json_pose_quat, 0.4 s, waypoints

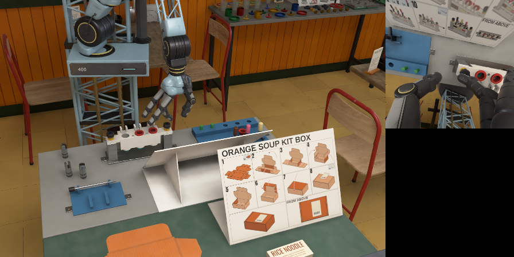R 464 342 960, 3 2 -100, 39 -92 0, 36, tips 0 -30 176, 30 125 157, 0 29 178, -30 124 157. Base. Camera 1815 248 1786, -83 10 -55, 9 100 3
{"arm": {"position": [0.464, 0.342, 0.960], "rotation": [0.005, -0.980, -0.196, -0.017], "gripper": 0.036, "thumb": [0.000, -0.030, 0.176], "index": [0.030, 0.125, 0.157], "middle": [0.000, 0.029, 0.178], "ring": [-0.030, 0.124, 0.157]}, "base": [0.000, 0.000, 0.000]}

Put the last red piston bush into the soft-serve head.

{"arm": {"position": [0.426, 0.499, 0.936], "rotation": [0.010, -0.981, -0.185, -0.053], "gripper": 0.042, "thumb": [0.000, -0.034, 0.176], "middle": [0.000, 0.031, 0.178]}}
